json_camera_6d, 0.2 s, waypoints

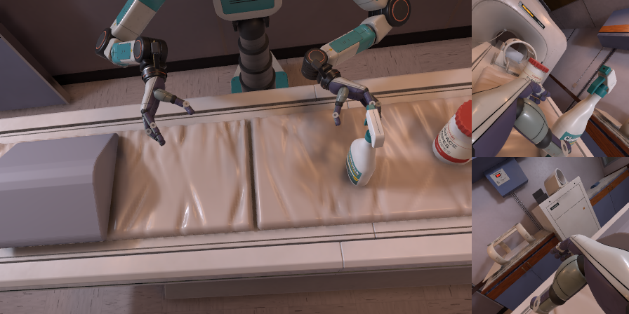R -153 -81 889, 74 67 -8, -67 72 -21, 89, tips 15 -4 122, 21 99 120, 4 100 123, -12 101 120, -28 98 100. L 339 -107 984, 3 97 -23, -96 9 28, 92, tips 15 6 122, 21 -100 120, 4 -102 123, -12 -102 120, -28 -99 100. Camera 1800, -13 -42 -90
{"right": {"position": [-0.153, -0.081, 0.889], "rotation": [0.079, -0.206, -0.975, -0.667, 0.716, -0.205], "gripper": 0.089, "thumb": [0.015, -0.004, 0.122], "index": [0.021, 0.099, 0.120], "middle": [0.004, 0.100, 0.123], "ring": [-0.012, 0.101, 0.120], "little": [-0.028, 0.098, 0.100]}, "left": {"position": [0.339, -0.107, 0.984], "rotation": [-0.290, -0.212, -0.933, -0.957, 0.094, 0.275], "gripper": 0.092, "thumb": [0.015, 0.006, 0.122], "index": [0.021, -0.100, 0.120], "middle": [0.004, -0.102, 0.123], "ring": [-0.012, -0.102, 0.120], "little": [-0.028, -0.099, 0.100]}}

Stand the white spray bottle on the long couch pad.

{"right": {"position": [-0.155, -0.084, 0.891], "rotation": [0.000, -0.220, -0.976, -0.683, 0.712, -0.160], "gripper": 0.089, "thumb": [0.015, -0.005, 0.122], "index": [0.021, 0.099, 0.121], "middle": [0.004, 0.100, 0.123], "ring": [-0.013, 0.100, 0.119], "little": [-0.028, 0.098, 0.100]}, "left": {"position": [0.337, -0.102, 0.997], "rotation": [-0.226, -0.276, -0.934, -0.971, 0.142, 0.193], "gripper": 0.092, "thumb": [0.015, 0.006, 0.123], "index": [0.021, -0.101, 0.120], "middle": [0.004, -0.102, 0.123], "ring": [-0.012, -0.101, 0.120], "little": [-0.028, -0.099, 0.100]}}
